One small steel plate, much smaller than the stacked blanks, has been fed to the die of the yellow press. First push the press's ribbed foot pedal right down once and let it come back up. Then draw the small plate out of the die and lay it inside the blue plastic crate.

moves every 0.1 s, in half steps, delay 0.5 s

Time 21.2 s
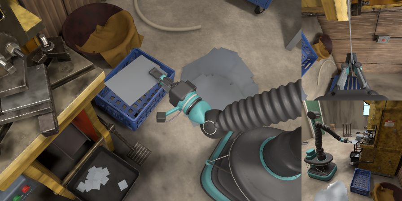C562 R512655359429512570491401508000e624584313

R480606584486500484500
R477608581486500484500
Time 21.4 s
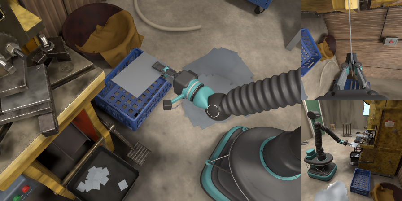C562 R514664370428521567485402514000e621584316

R474608580486500484500
R472608579484500487500
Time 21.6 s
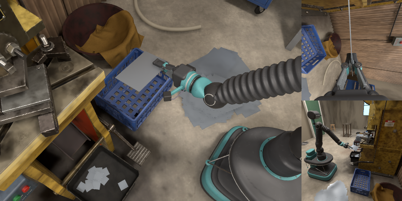C562 R514674380430529565479404520000e614586321

R472608579484500487500
R474608578486500486500
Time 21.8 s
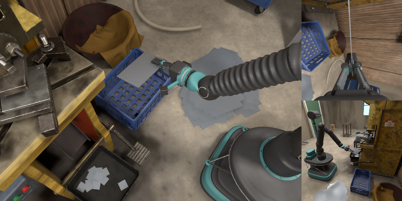C562 R512688391432538563472408526000e605590328

R473608576486500484500
R473608576486500486500
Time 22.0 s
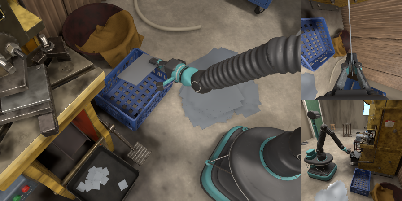C562 R511697397434544561467410530000e597595335

R471608577487500488500
R471608577489500489500
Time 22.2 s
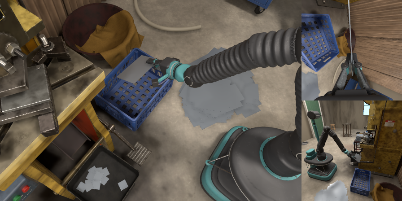C562 R508708406437551558463414535000e590601343

R471608577493500492500
R471606577494500496500
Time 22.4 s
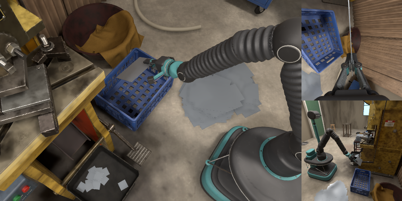C562 R506720414440558555458418539000e584609351

R473596570497500497500
R477582560
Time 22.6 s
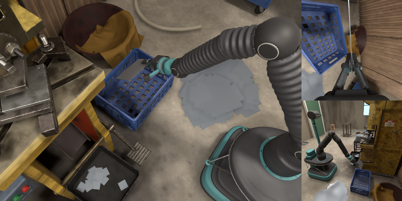C562 R502734424444565552452424544000e579617359

R481558541
R486538526501500502500
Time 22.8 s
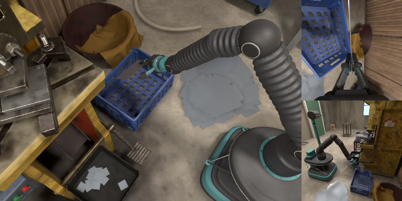C562 R500742430447568550450427546000e574627366

R490514512
R495504504
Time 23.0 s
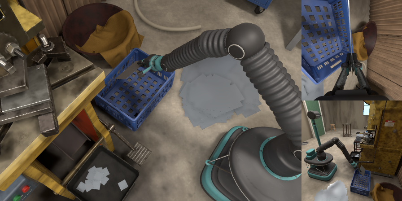C562 R498753438448571548448429548000e571638372

hold
hold
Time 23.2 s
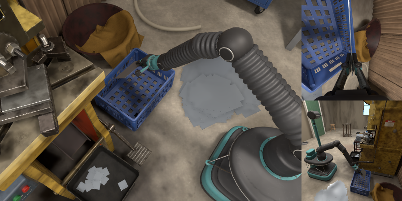C562 R496762443449571548448430549000e570645376

hold
hold
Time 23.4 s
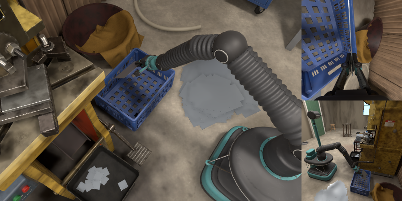C562 R495765446449571548448430548000e569648377

hold
R497498499
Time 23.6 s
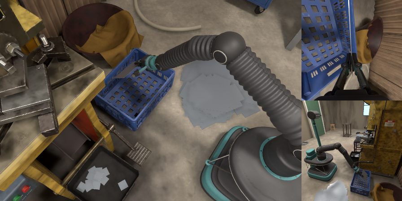C562 R495765446448571548448429548000e569648377

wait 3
R499510503
R496526506
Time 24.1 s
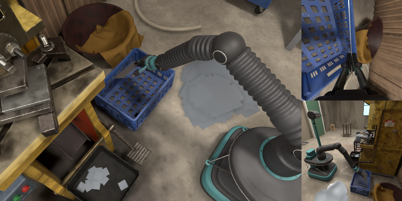C562 R495765446448571548448429548000e569648377

R491554510497500497500
R485576512493500494500
R484594514489500489500
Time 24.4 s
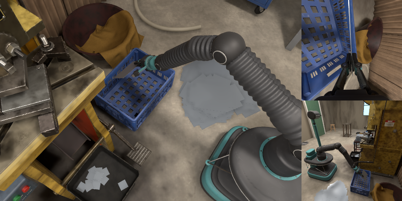C562 R495765446448571548448429548000e569648377

R482602515487500488500
R483606517487500488500
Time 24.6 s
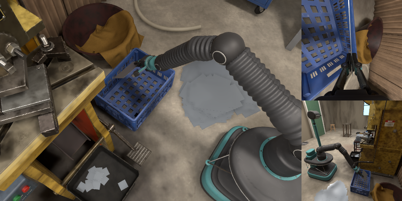C562 R494767446448571548448429548000e568651377

R483604517489500489500
R483590513493500492500
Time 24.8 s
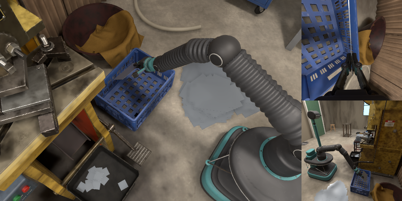C562 R493775448450573546446432550000e567658379

R486574509
R490552508
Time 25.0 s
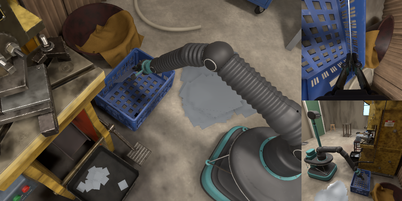C562 R491786450454578543443437553000e565669381

R494536507500500500520
R495518504
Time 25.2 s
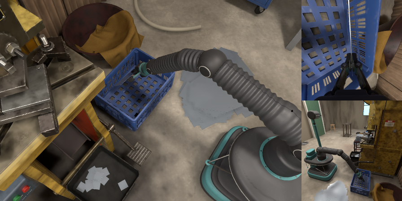C562 R489797452458582540440442556000e564682382

R498508501
hold
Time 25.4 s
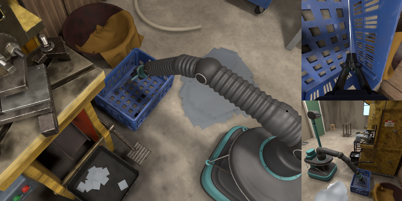C562 R488805453459583538439444557000e564692382

hold
hold
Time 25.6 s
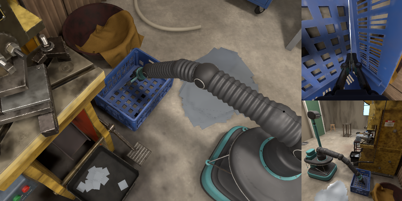C562 R487809453459583538439444557000e564698381

hold
hold
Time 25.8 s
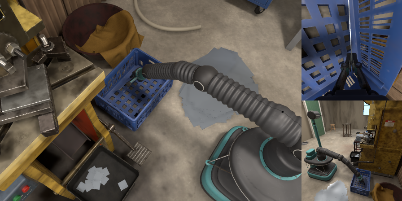C562 R487811454460583538439444557005e564700381

hold
R503504497497500499510
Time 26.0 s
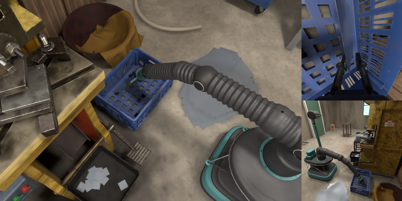C562 R487811453459583538439444557026e564700381

R506510493497500497520
R514522486494500496500
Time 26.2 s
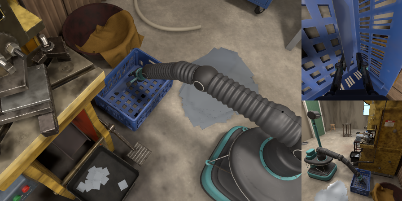C562 R487811454459583538439444557026e564700381

R520534480493500494524
R521544482493500494500
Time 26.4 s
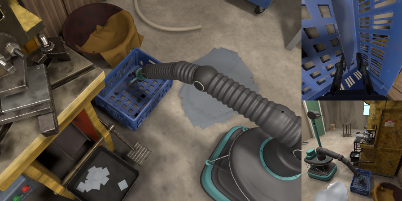C562 R487811454459583538439444557026e564700381

R515542484495500493500
R517526483
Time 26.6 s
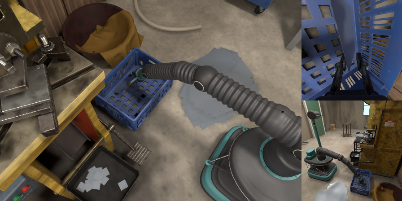C562 R487812453460584537439445557026e564700381

R519504482
R521478482
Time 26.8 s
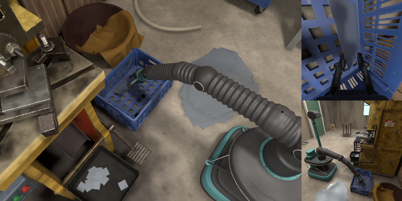C562 R489815451462585535438448559045e564701381

R519454482
R517424483
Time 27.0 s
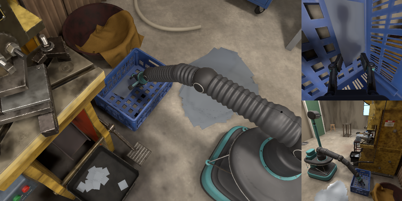C562 R491820449464587534437451560050e565705381

R516402486497500499520
R516384486500500500500
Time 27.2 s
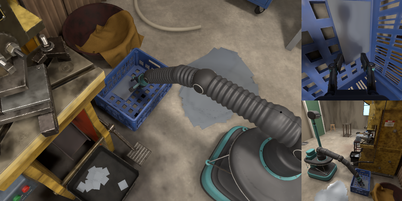C562 R493821447464587534436451560050e564702381

R518380485500500500540
R517378483501500502540
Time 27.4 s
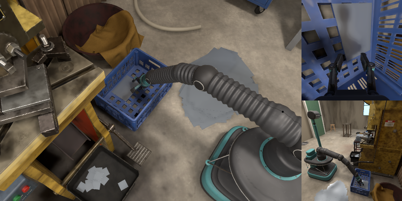C562 R495816445464587534436451559050e564694381

R516380486503500503540
R514390486503500503537
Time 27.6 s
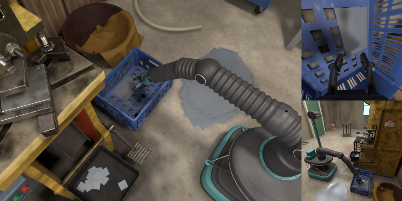C562 R497806444464587534436451560050e564682382

R513406489503500503500
R510434492
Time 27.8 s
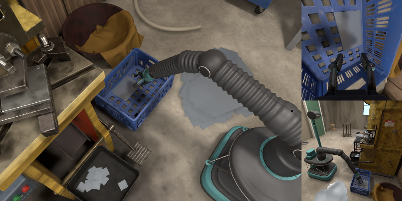C562 R499794442464587534437450559050e565669381

R507458495
R501482497
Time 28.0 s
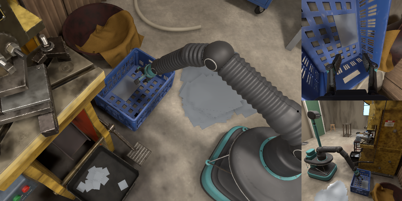C562 R501778440462585535438448558085e567656379

hold
R500500500
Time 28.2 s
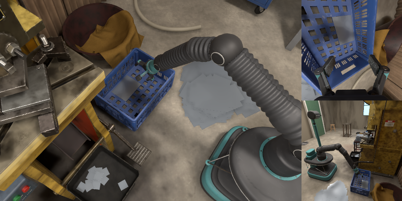C562 R502771439461585536438447558095e569647376

hold
hold
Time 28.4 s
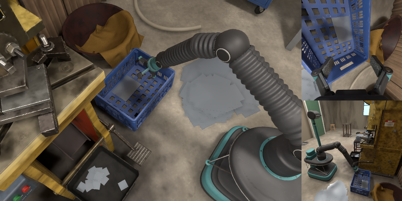C562 R503766439461585536438447558096e571643375

hold
hold
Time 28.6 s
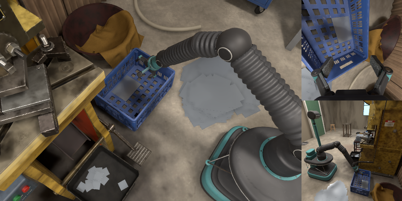C562 R503766438461585536438447558096e571643375

hold
hold
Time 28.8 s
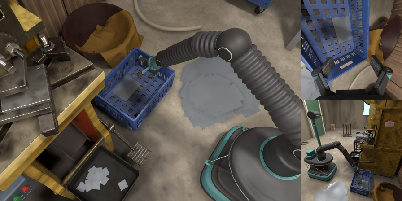C562 R503766438461585536438447558096e571643375

hold
hold
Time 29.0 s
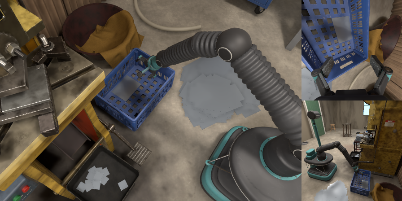C562 R503766438461585536438447558096e571643375

hold
hold
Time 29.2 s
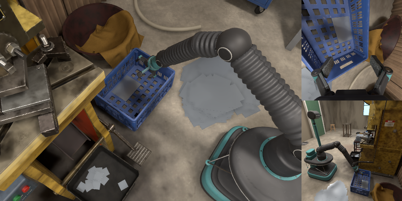C562 R503766438461585536438447558096e571643375

hold
hold
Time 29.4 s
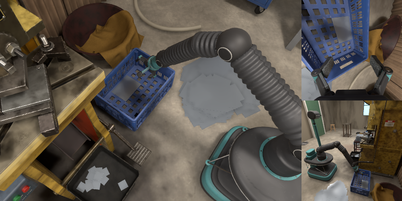C562 R503766438461585536438447558096e571643375

done
